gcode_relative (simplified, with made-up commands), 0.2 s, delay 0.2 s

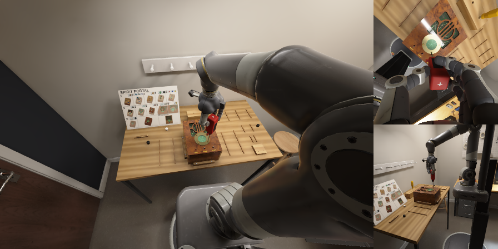R 434 -2 339, 8 -13 -99, 74 -65 15, 35, tips 0 -23 173, 30 5 171, 0 35 179, -30 33 179. Base. Head -5 50. Camera 15 150 823, 63 -6 -77, -9 -100 0

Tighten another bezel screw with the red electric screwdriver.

G91 G1 X0.2 Y0.1 Z-1.1 A0.0 B0.0 C0.0 S20.0
